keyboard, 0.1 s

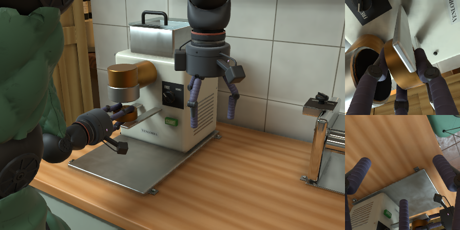R 65 277 666, 0 100 0, -53 1 -85, 85. L -138 370 924, 53 0 85, 0 100 0, 36. Camera 538, 0 38 92, 100 1 0

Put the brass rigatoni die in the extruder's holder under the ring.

L> z15
